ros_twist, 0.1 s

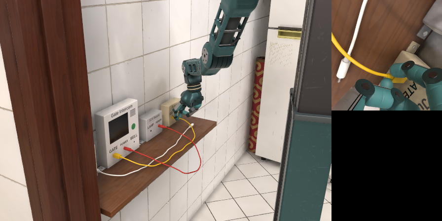R 358 -365 43, 47 -11 -88, 85 -22 48, 22, tips 0 30 105, 12 7 150, -13 7 150. Base. Camera 11 959 611, 28 -89 -36, -96 -30 -1

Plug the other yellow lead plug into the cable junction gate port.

twist: {linear: {x: -0.041, y: 0.008, z: 0.000}, angular: {x: 0.00, y: 0.00, z: 0.00}}
gripper: {position: 0.007}
thumb: {thumb_x: 0.000, thumb_y: 0.000, thumb_z: 0.000}
index: {index_x: 0.000, index_y: 0.000, index_z: 0.000}
middle: {middle_x: 0.000, middle_y: 0.000, middle_z: 0.000}
cmd_vel: {linear: {x: 0.000, y: 0.000}, angular: {z: 0.00}}
